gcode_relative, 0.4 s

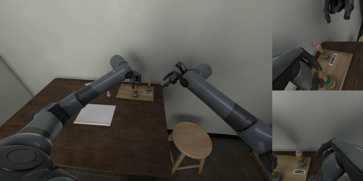R 699 53 142, -9 62 -78, 100 3 -8, 31, tips 17 13 124, 26 79 125, 6 44 75, -13 40 67. L 660 235 94, -1 0 -100, -94 35 1, 9, tips 16 -28 123, 25 -63 125, 6 -45 63, -14 -43 56. Base. Head 21 41. Camera 129 30 553, 70 26 -66, 35 -94 0

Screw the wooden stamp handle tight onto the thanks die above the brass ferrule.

T1 G91 G1 X0.0 Y0.0 Z0.0 A0.0 B0.0 C0.0 S31.8
T2 G91 G1 X0.2 Y-0.9 Z-0.6 A0.3 B0.1 C47.2 S0.0
